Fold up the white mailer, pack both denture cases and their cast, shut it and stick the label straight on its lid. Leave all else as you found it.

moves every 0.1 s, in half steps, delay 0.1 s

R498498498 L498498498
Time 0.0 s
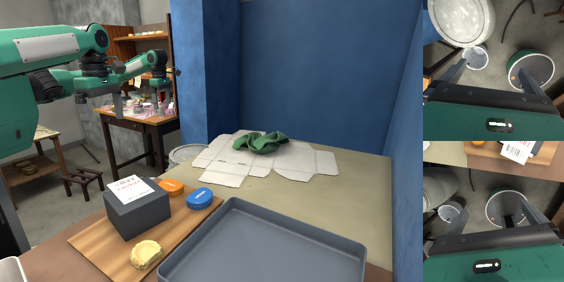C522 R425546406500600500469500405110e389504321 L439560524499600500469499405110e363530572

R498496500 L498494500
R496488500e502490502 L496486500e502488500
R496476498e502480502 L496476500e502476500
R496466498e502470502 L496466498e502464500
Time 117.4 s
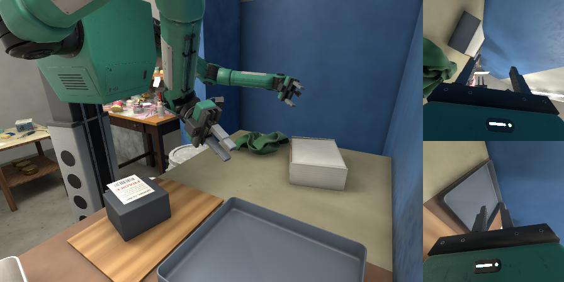C522 R505555371558547433531412465026e478458349 L587549502511516402531406488070e487530577

B439500500
B434500500
B431500501
B431500501
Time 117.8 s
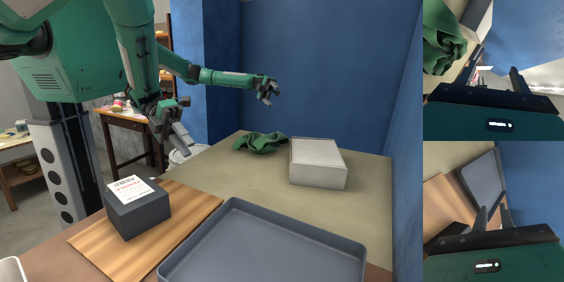C522 R479555379558547433531412465026e451458357 L561549510511516402531406488070e460530586

B433500500
B435500500
B439500500
B445500500
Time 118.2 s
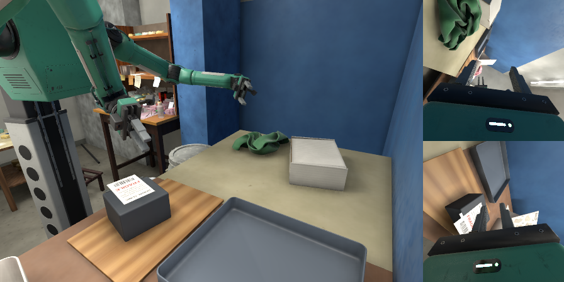C522 R452555388558547434531412465026e425459366 L533549519511516402531406488070e434530594

B451500500
B459500500
B468500500
B477500500
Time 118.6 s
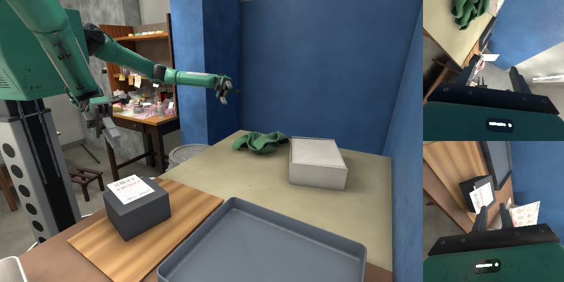C522 R433555394558547434531412465026e407459371 L514549525512516402531406488070e417530599

B488500500
hold
hold
hold
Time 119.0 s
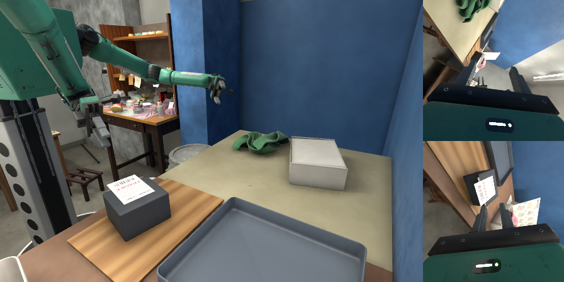C522 R429555395558547434531412465026e404459372 L510549526512516402531406488070e414530600

hold
hold
R501524490500498500500
R508552479500496498500 L498498498
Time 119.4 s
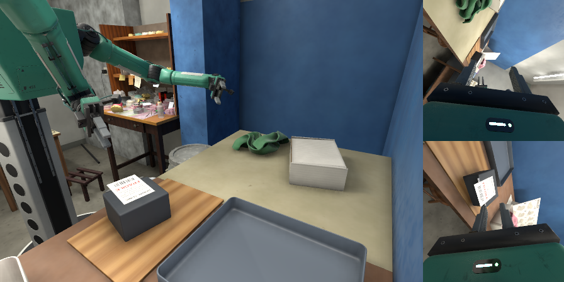C522 R429555395558547434531412465026e405460372 L510549526511516402531406488070e413530601

R513564475498498496500e511556493
R516560478495500493500e508572485
R516552478489500491500e504584482
R516544478485500486500e500584480
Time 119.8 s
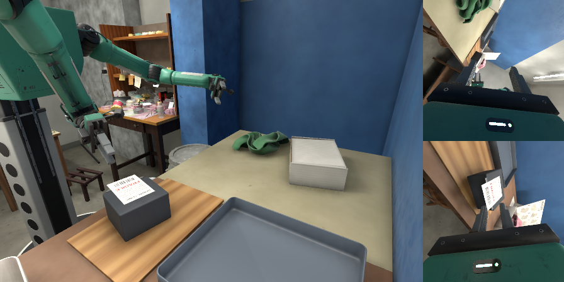C522 R432569390561543433528410468026e406475369 L511549526511516402531406488070e414530600

R516534478482498482500e497582486 Le504500496
R518524478482498482500e495572491
R516514478489500489500e492542485
R516508480496500496500e492516485
